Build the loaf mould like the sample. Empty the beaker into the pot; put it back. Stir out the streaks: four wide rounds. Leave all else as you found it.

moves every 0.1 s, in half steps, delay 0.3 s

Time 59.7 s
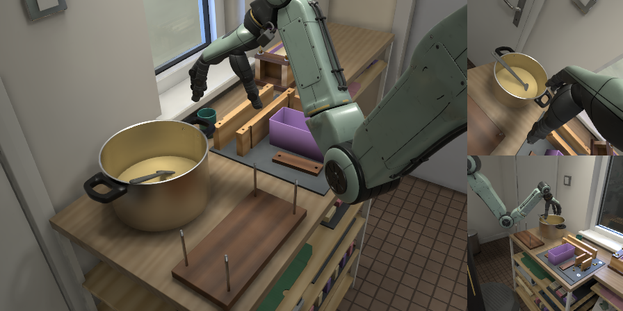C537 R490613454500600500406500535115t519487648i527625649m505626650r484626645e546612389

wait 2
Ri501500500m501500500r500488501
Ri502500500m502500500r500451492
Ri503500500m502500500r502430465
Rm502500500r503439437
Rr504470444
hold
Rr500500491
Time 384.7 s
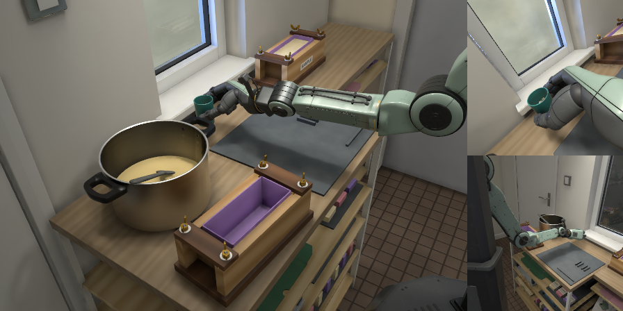C537 R472653511414550501499497600044t520521649i530584650m508584650r487551568e596612437

R494462489504474491500
R492458487504472491500t499514498m500491497r500501500
R494456487504468489500
R491452485506466487500
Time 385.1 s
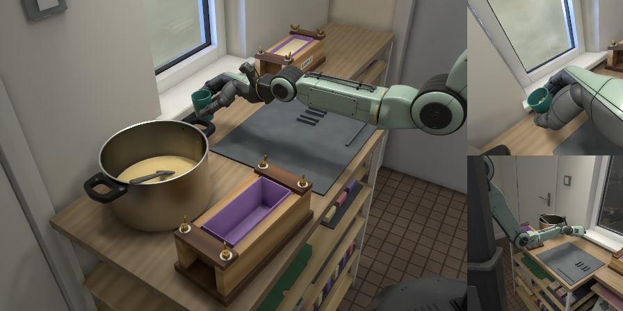C537 R472647508418556489483496598044t520521649i530584650m508584650r487551568e597612438

R491450483506466487500
R491450483504466487500
R491452483504466487500
R489452486504466487500t502516498i500494499
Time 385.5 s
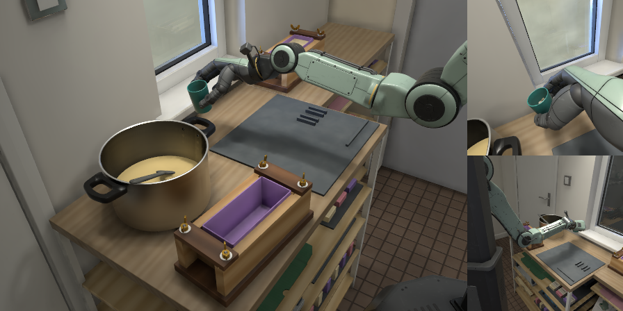C537 R470638505428563473461494592044t519521649i530584650m508584650r487552568e595610442

R489452486504466487500
R488454482506466487500
R490458477506466489500
R489464474506466489500
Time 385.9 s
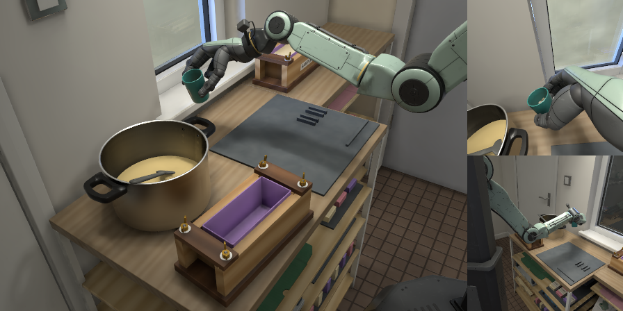C537 R469627500443571458438496579044t519521649i530584650m508584650r487552568e589604449

R486474468508466490500
R483482461509466492500
R483492454511466494500
R483496452511466494500
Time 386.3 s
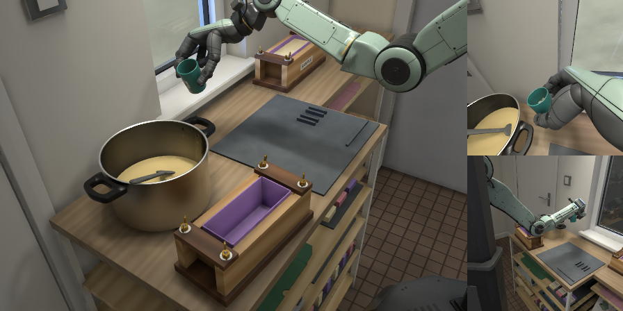C537 R467619495462577450420500560044t520521649i531584650m508584650r487552568e581596456

R483498452511466494500
R483498452511466496500
R485498452512468498500
R485498450512468500500
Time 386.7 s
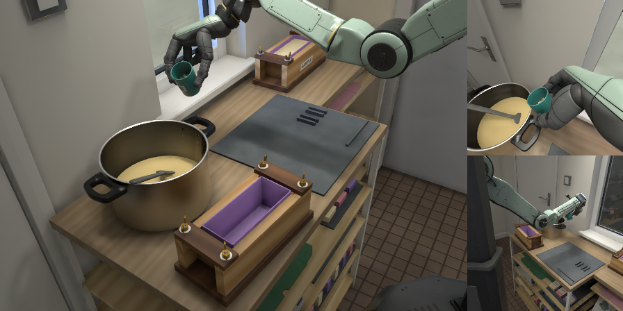C537 R464617485480583448407500537044t520521649i531584650m508584650r487552568e574589458

R483498450512466500500
R482496448512466500500
R485496450513468502500
R487498450513466502500
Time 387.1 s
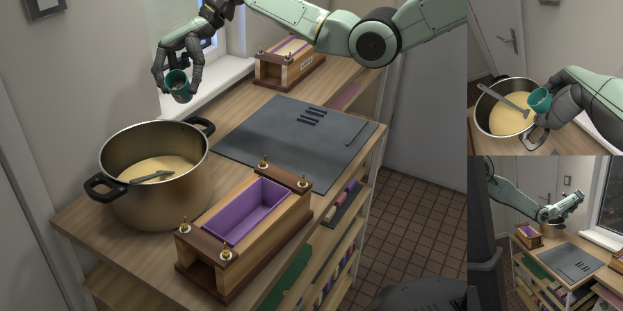C537 R461617475494588453401500512044t520521649i531584650m508584650r487552568e567583457

R485498450513466502500
R485498450513468504500
R487498450515468503500
R490498455519472505500
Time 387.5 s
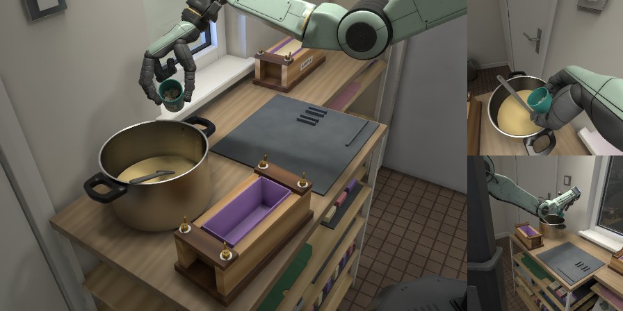C537 R458617464505592462401500486044t520521649i531584650m508584650r487552568e560577454

R493496465524482510500
R500498476529490513500
R501498486531496513500
R504504491533498514500
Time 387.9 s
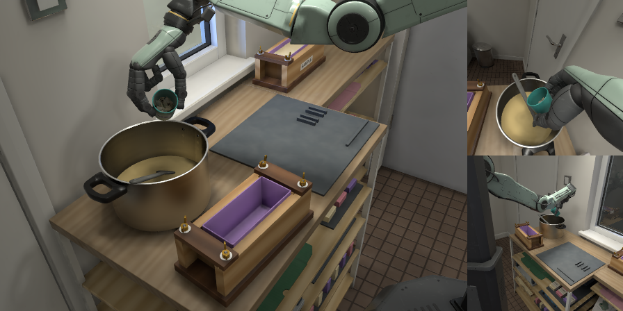C537 R455616454510596475407500463044t520521649i531584650m508584650r487552568e554572449

R504516491533500514500
R504530491529500515500
R504546491527500511500
R505560493524500510500
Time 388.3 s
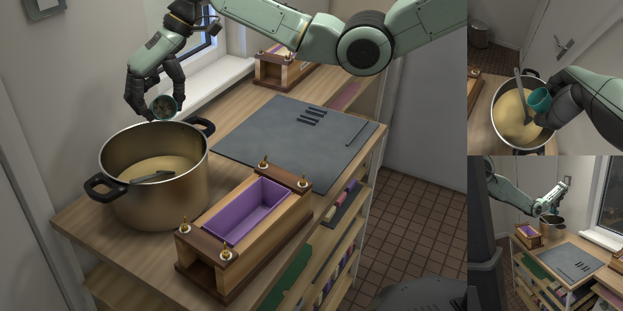C537 R455616451503600496409501458044t520521649i531584650m508584650r487552568e558582441

R504564491520500510500
R505558493520500510500
R504544491522500510500
R504532489525500512500
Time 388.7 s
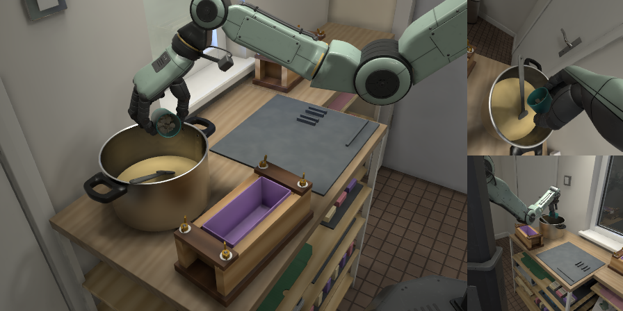C537 R455626450492598520409501459044t520521649i531584650m508584650r487552568e565592433

R506526489527500511500
R506520491524500510500
R503510493516498509500
R501504496509498506500
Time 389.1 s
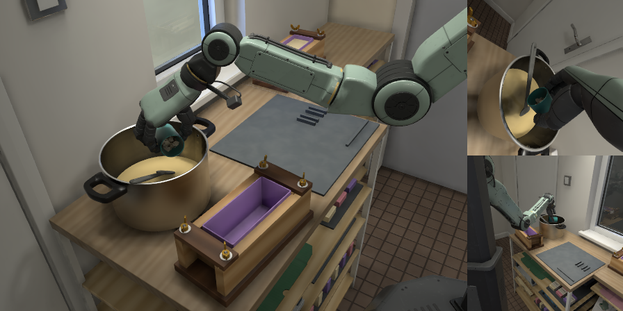C537 R456636449484592536409500459044t520521649i531584650m508584650r487552568e573600427

R502502498504500501500
hold
hold
hold
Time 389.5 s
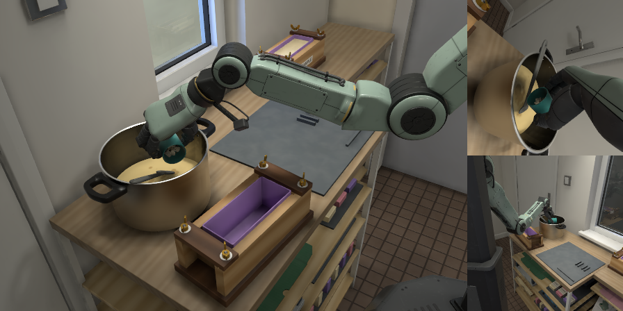C537 R456639448478585547409500458044t520521649i531584650m508584650r487552568e578604423

hold
hold
hold
R500498498505500503500
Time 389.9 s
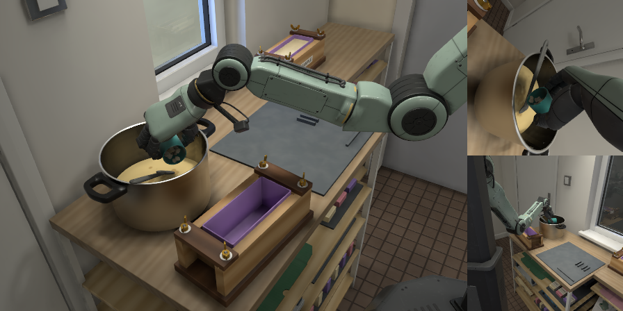C537 R457639448479585548409501458044t520521649i531584650m508584650r487552568e578604423

R501498496509500504500
R503500493511500504500
R503500495511500506500
R503500495511500506500
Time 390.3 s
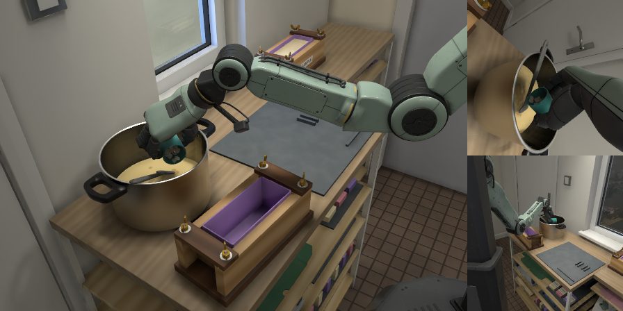C537 R456639448478584549409500458044t520521649i531584650m508584650r487552568e578605423

R503500495511500504500
R501498496511500504500
R503500495511500504500
R503500493511500506500
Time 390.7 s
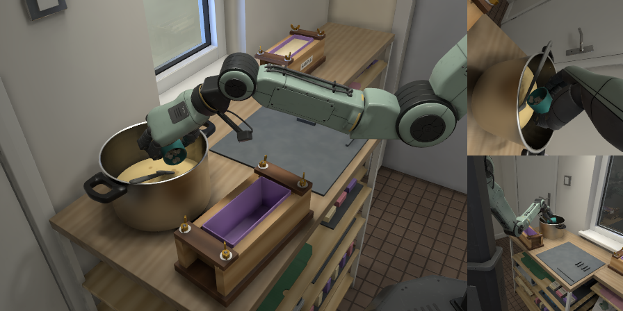C537 R457639447475579556409500459044t520521649i531584650m508584650r487552568e581607421

R503500493511500506500
R501500496511500506500
R501500496511500504500
R503500493511500504500
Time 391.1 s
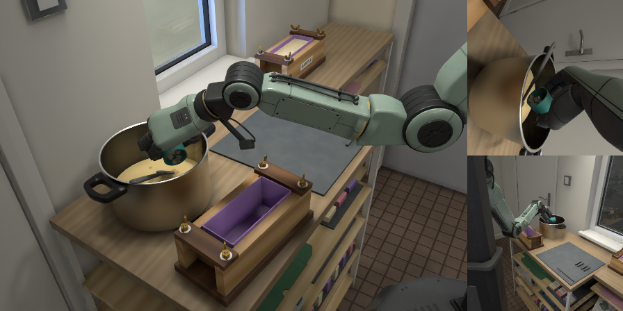C537 R457638447473574561409501459044t520521649i531584650m508584650r487552568e583608419

R503498493511500504500
R503498495511500506500
R503498495511500506500
R505502493516500507500
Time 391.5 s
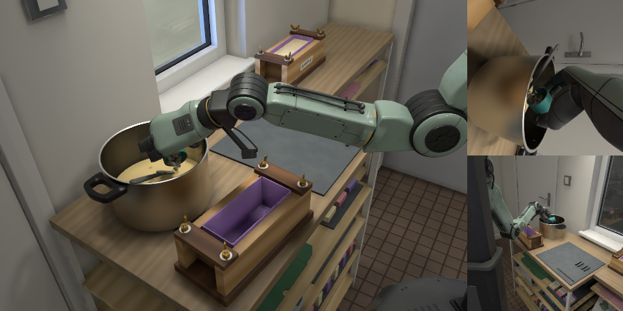C537 R458638446470567568409501459044t520521649i531584650m508584650r487552568e586610417

R504502491518500509500
R504502491518500509500
R502500491518500507500
R501500496511500504500
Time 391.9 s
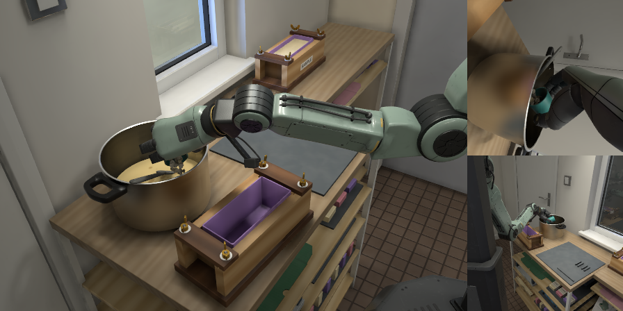C537 R458637445467560573409500459044t520521649i531584650m508584650r487552568e589611415

hold
R500500500
hold
hold
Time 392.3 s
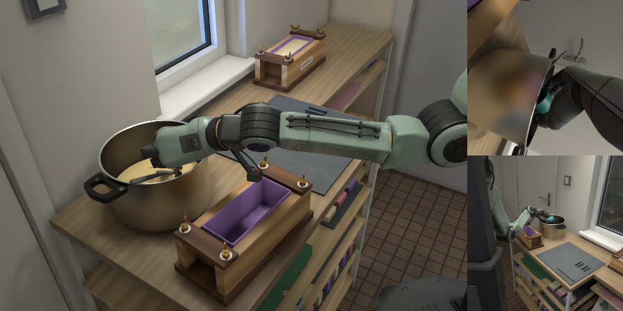C537 R459637443464548580409501459044t520521649i531584650m508584650r487552568e591612413

hold
hold
hold
hold
